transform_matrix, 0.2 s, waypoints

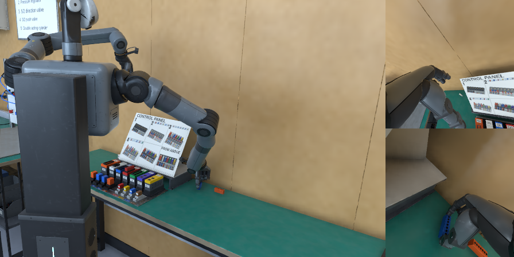R 495 -471 25, -1 1 -100, 92 -39 -1, 31, tips 15 11 124, 26 73 125, 6 44 73, -13 40 65. L 605 -52 551, 0 0 -100, -100 0 0, 96, tips 17 13 122, 29 -106 123, 6 -107 125, -18 -107 121. Base. Camera -993 -453 694, 97 2 -24, 4 -100 4
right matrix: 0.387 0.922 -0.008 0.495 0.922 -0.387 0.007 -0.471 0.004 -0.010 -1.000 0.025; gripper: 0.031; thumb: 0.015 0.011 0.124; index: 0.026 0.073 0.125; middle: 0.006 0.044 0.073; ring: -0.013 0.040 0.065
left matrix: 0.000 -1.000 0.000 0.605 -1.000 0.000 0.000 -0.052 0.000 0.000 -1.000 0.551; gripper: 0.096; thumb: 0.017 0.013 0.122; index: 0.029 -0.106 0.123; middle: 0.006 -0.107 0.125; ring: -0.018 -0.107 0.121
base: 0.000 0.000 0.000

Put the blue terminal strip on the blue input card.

right matrix: 0.388 0.922 -0.008 0.488 0.922 -0.388 0.007 -0.464 0.004 -0.010 -1.000 0.050; gripper: 0.015; thumb: 0.020 0.050 0.114; index: 0.023 0.038 0.111; middle: 0.006 0.044 0.070; ring: -0.013 0.040 0.061
left matrix: 0.000 -1.000 0.000 0.605 -1.000 0.000 0.000 -0.051 0.000 0.000 -1.000 0.551
